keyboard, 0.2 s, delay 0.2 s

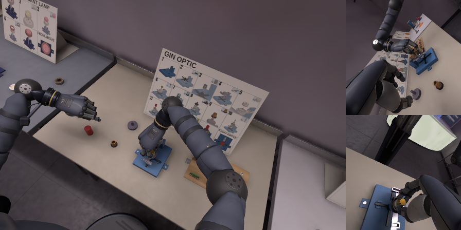R -4 675 284, 1 100 0, -68 0 -73, 10, tips 14 35 124, 24 59 125, 6 59 125, -10 40 61, -21 39 56. L -248 616 384, 46 87 15, -86 41 30, 22, tips 15 -21 124, 15 -73 125, 7 -43 74, -10 -40 66, -22 -39 59. Camera 1647, 10 82 57, 99 -12 0

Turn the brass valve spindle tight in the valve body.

R> e22 x10 ring 0 1 -1 little 0 0 -1 L> x1
